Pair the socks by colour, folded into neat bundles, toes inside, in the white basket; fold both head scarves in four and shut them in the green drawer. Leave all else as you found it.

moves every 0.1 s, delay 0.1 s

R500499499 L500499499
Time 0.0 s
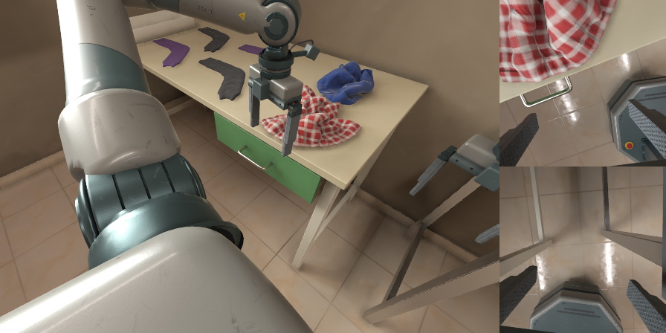C548 R607608311500600500554500416128e630552230 L512595360500600500554500416128e429512372 E557548

R500497499 L500497499
R500493499e499495501 L500493499e502494501
R500487499e500489501 L499487499e501488501
R500480498e500482501 L499480498e502480501
R499475498e500476501 L499474498e502474500
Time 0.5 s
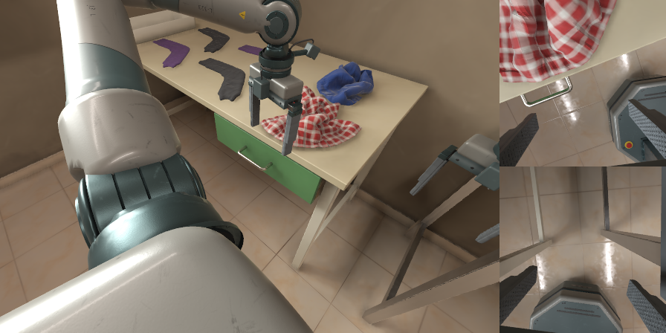C548 R607608311500600500554500416128e630552230 L512594360500600500554500416128e429512372 E557548

R500468498e499471501 L500468498e501471499
R500467499e499471502 L500467499e501471499
R500468499e499472502 L500469499e501472500
R499471499e499473502 L499471499e502472500
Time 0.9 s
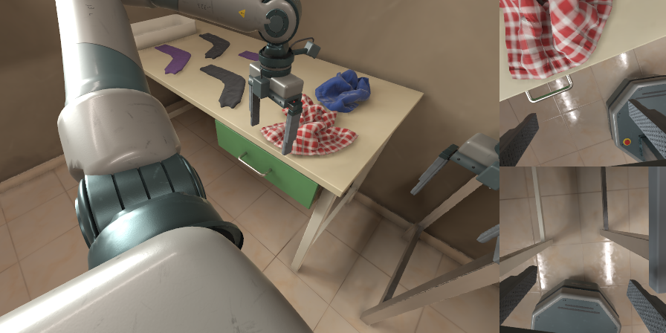C548 R607606311500600500554500416128e630551230 L512593360500600500554500416128e429512372 E557548

R499472499e499473501 L499471499e502472500
R499473499e499474501 L499472499e502473501
R500472499e500474501 L499471499e502472501
R500471498e500473501 L500471498e502471501
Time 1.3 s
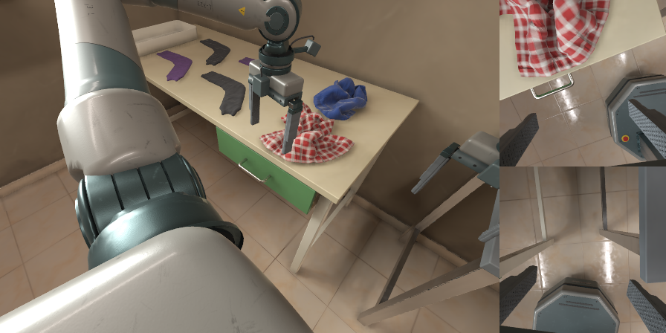C548 R607606311500600500554500416128e630551230 L512593360500600500554500416128e429511372 E557548

R500471498e499473501 L500471498e502471500
R500473498e500475501 L500474498e502473501
R500472499e499474501 L499472499e502472500
R499472499e499473501 L499471499e502472501
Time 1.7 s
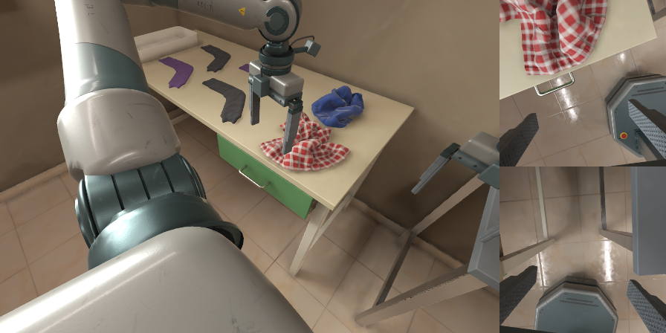C548 R607606311500600500554500416128e630550230 L512593360500600500554500416128e429510372 E557548

R499470499e499472501 L499470499e502471501
R499470499e499472501 L500470498e502470501
R500470499e499472501 L500470498e502470501
R500471499e499472501 L500470499e502470500
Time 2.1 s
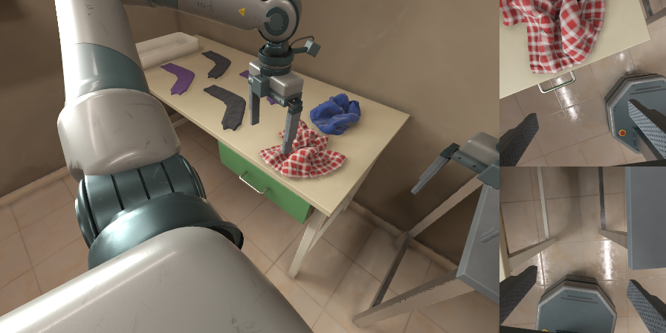C548 R607606311500600500554500416128e630551230 L512593360500600500554500416128e429512372 E557548

R500472498e499473501 L499472499e502472500
R499475498e500475501 L499475499e502474501
R499480498e500479501 L499479498e503476502
R500486499 L500486498e503482502
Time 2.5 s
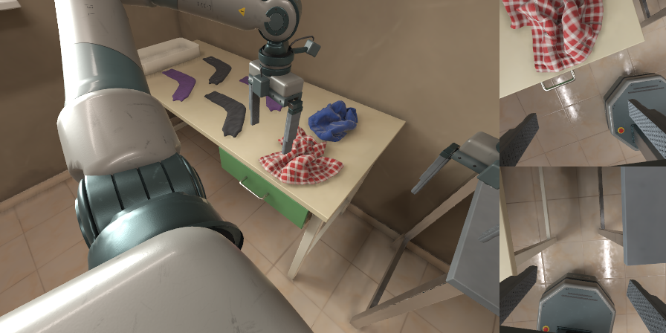C548 R607606311500600500554500416128e630551230 L512593360500600500554500416128e429511372 E557548

hold
hold
hold
hold
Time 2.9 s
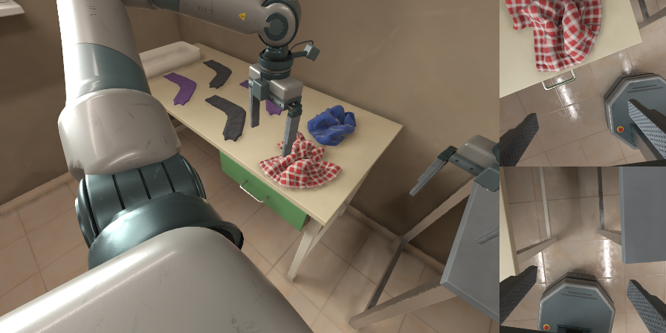C548 R607608311500600500554500416128e630552230 L512595360500600500554500416128e429512372 E557548

R499498498
hold
hold
B500502500
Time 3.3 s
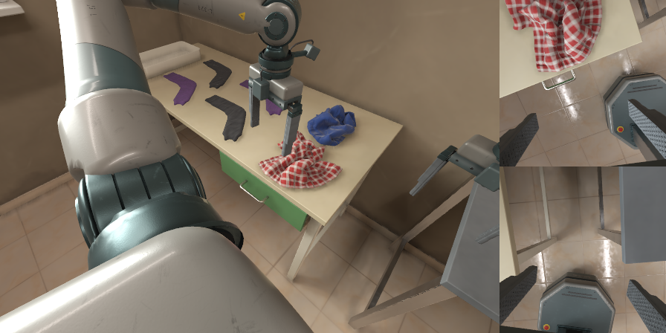C548 R607608311500600500554500416128e630552230 L512595360500600500554500416128e429512372 E557548

B500505501
B501510501
L498499500 B501515502
B502519502
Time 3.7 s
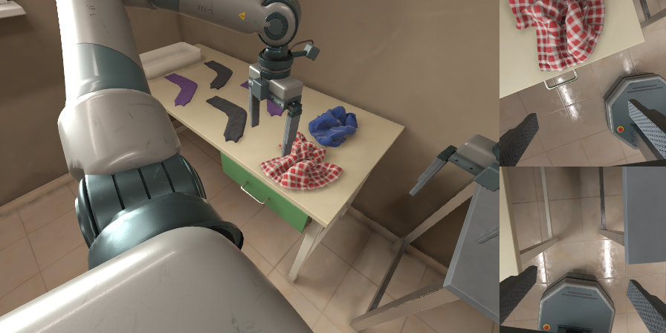C548 R607608311500600500554500416128e630552230 L512595361500600500554500416128e429512372 E557548

B502523503
B502527504
B502531504
B502535504
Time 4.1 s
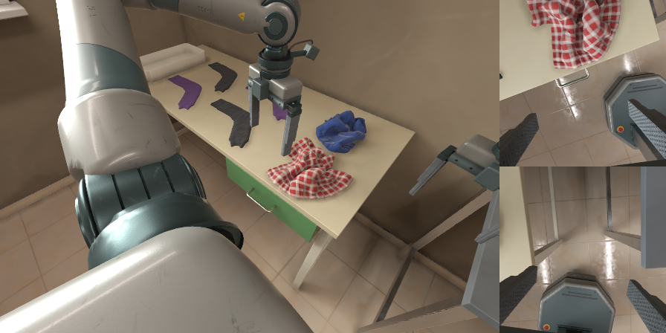C548 R607608311500600500554500416128e631552229 L511595361500600500554500416128e429512371 E557548

B503538505
B503542506
B503546506
B503549506
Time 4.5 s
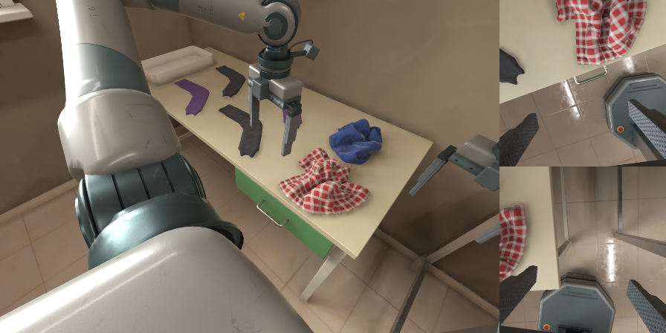C548 R607608311500600500554500416128e631552228 L511595361500600500554500416128e430512370 E557548

B504552507
B504555507
B504557507
B504559508
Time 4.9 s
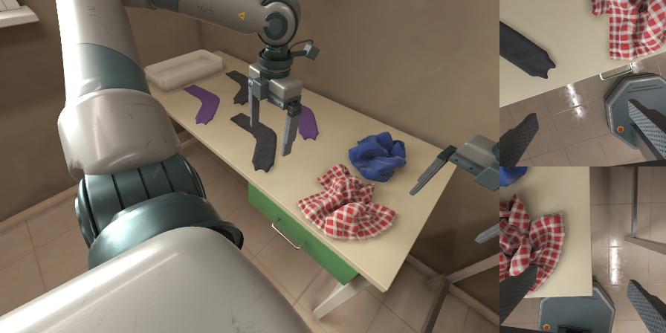C548 R607608311500600500554500416128e632552227 L512595361500600500554500416128e430512370 E557548

B504562508
B505565508
B505566508
B505567509
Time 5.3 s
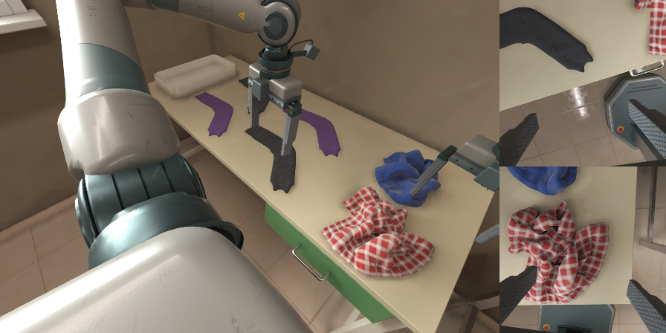C548 R607608311500600500554500416128e632552227 L512595361500600500554500416128e431512369 E557548

B504568509
B505570509
B505571509
B505571509
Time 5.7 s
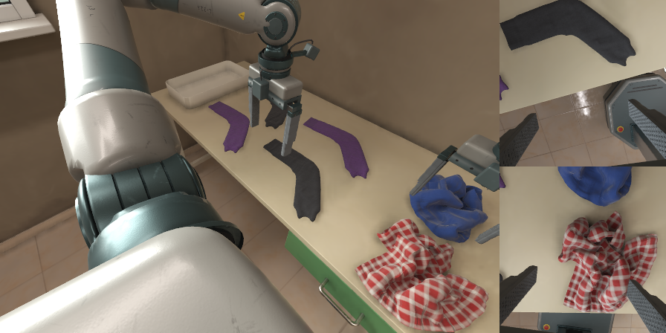C548 R607608311500600500554500416128e632552226 L512595360500600500554500416128e431512369 E557548

B505571509
B505570510
B504570510
B504570509
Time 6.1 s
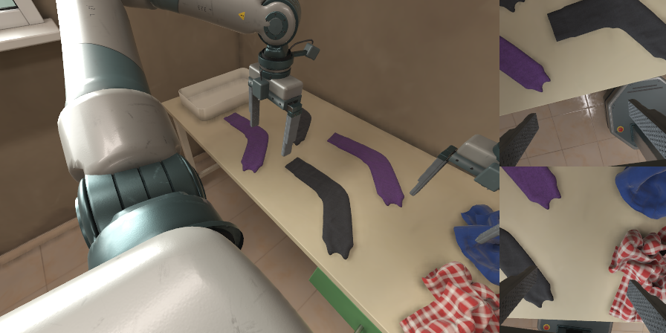C548 R607608311500600500554500416128e630552230 L512595360500600500554500416128e429512372 E557548

B505569508
B505567509
B505566509
B504565508
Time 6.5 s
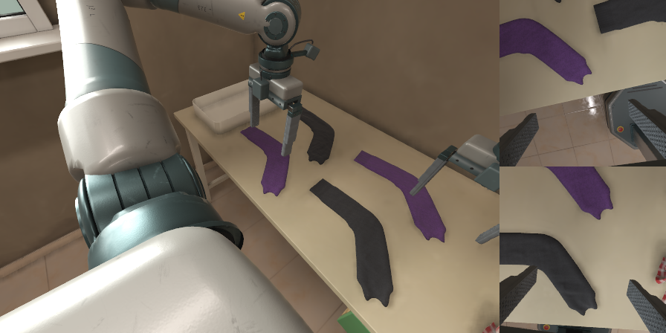C548 R607608311500600500554500416128e632552226 L512595360500600500554500416128e431512369 E557548

B504563508
B504560508
B504558508
B504555507
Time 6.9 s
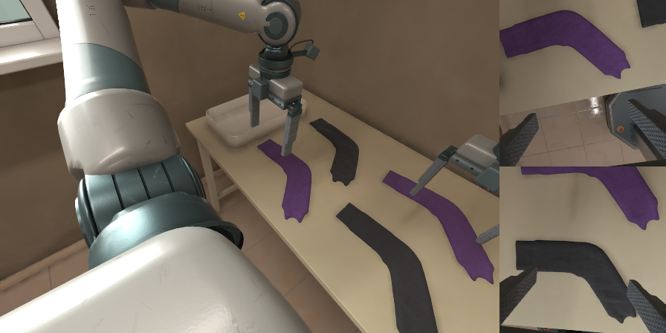C548 R607608311500600500554500416128e632552226 L512595360500600500554500416128e431512369 E557548

B504553506
B504550506
B504546506
B503542506
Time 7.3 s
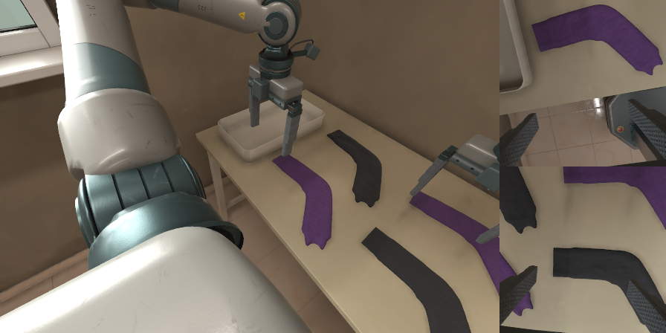C548 R607608311500600500554500416128e630552229 L512595360500600500554500416128e429512372 E557548

B503539505
B502536505
B502532504
B502528504
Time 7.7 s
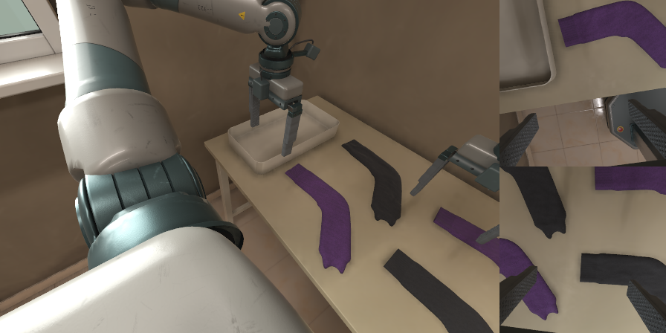C548 R607608311500600500554500416128e631552229 L512595360500600500554500416128e429512372 E557548

B502524503
B501519502
B501515502
B501511502
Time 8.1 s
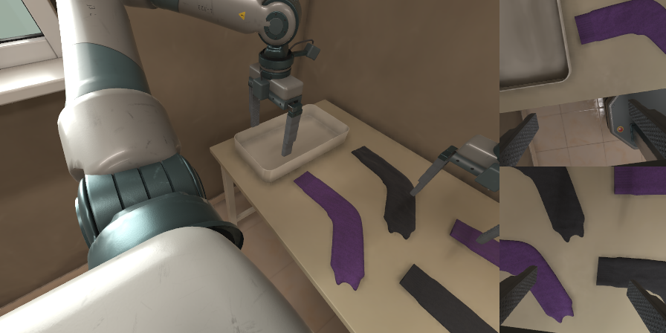C548 R607608310500600500554500416128e631552228 L512595360500600500554500416128e430512371 E557548

B501507501
hold
hold
hold
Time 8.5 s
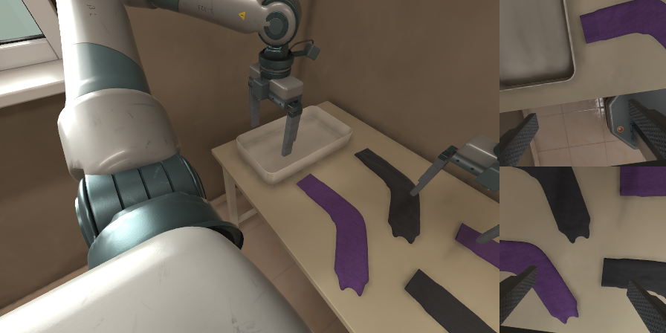C548 R607608311500600500554500416128e631552229 L512595360500600500554500416128e429512372 E557548

hold
hold
hold
E491501
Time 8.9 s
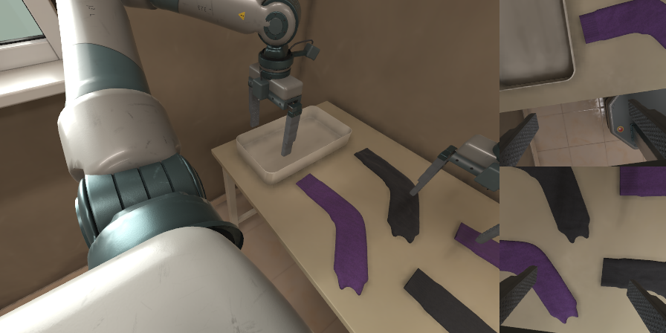C548 R607608311500600500554500416128e630552230 L512595360500600500554500416128e429512372 E557548

E468504
E435509
E401513
E375516
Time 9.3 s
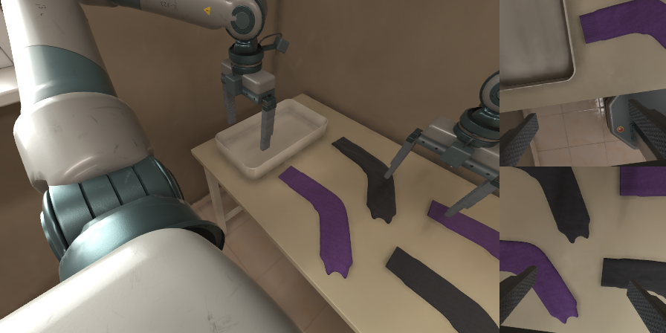C549 R592607328500600500567500426128e629551251 L490594361500600500567500426128e407512359 E548549

E362518
E364518
E379516
E408512
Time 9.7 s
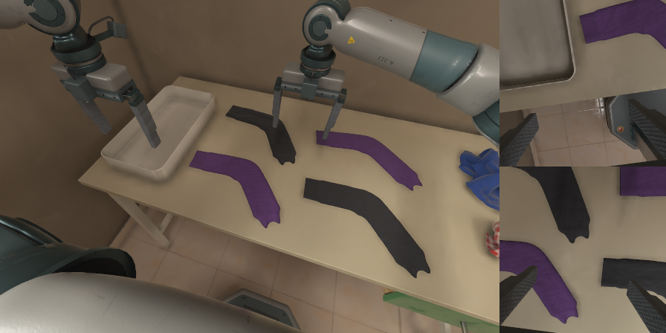C553 R525606364500600500597500474128e596550319 L421593337500600500597500474128e351510290 E515553

E444507
hold
hold
hold
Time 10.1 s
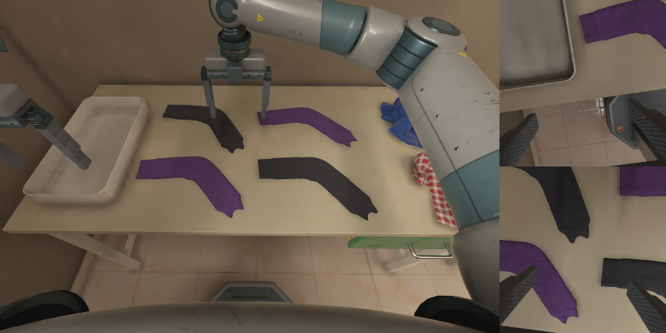C555 R491605366500600500600500499128e571549341 L397592314500600500600500499128e341509252 E500555

hold
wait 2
B501500500
B508500500
B520500500
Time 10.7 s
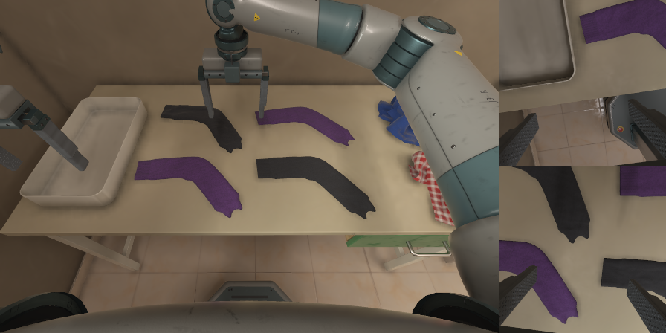C555 R490605367500600500600500500128e570549342 L396592314500600500600500500128e341510251 E500555

B532500500
B538500500
B536500500
B527500500
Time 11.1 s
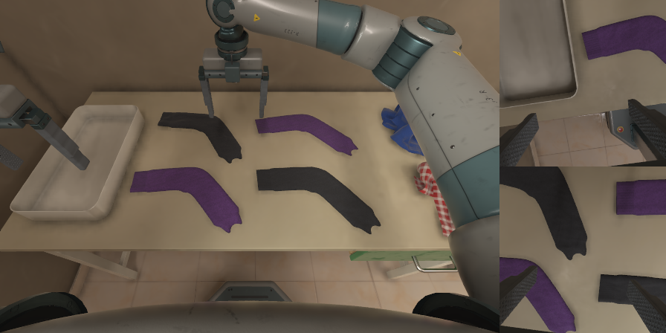C555 R490605367500600500600500500128e570550342 L396592315500600500600500500128e341509252 E500555

B512500500
hold
hold
hold
